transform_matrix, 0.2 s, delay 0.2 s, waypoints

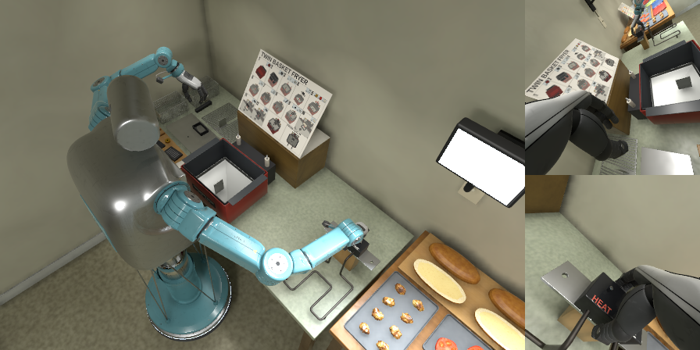R 516 -552 956, -5 0 -100, 100 0 -5, 63, tips 15 8 124, 21 86 125, 4 86 125. L 442 319 1132, 0 0 -100, -64 77 0, 34, tips 15 -22 125, 21 -71 126, 4 -71 125. Base. Camera -139 -799 2139, 41 47 -78, 75 -66 -1
right matrix: 0.003 0.999 -0.051 0.516 1.000 -0.003 -0.004 -0.552 -0.004 -0.051 -0.999 0.956; gripper: 0.063; thumb: 0.015 0.008 0.124; index: 0.021 0.086 0.125; middle: 0.004 0.086 0.125
left matrix: -0.768 -0.641 0.002 0.442 -0.641 0.768 -0.004 0.319 0.001 -0.005 -1.000 1.132; gripper: 0.034; thumb: 0.015 -0.022 0.125; index: 0.021 -0.071 0.126; middle: 0.004 -0.071 0.125
base: 0.000 0.000 0.000

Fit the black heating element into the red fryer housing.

right matrix: 0.003 0.999 -0.050 0.516 1.000 -0.004 -0.010 -0.552 -0.010 -0.050 -0.999 0.956; gripper: 0.051; thumb: 0.015 0.015 0.124; index: 0.021 0.081 0.125; middle: 0.004 0.081 0.125
left matrix: -0.768 -0.641 0.002 0.441 -0.641 0.768 -0.004 0.320 0.001 -0.005 -1.000 1.132; index: 0.021 -0.070 0.126
base: -0.001 0.000 0.000
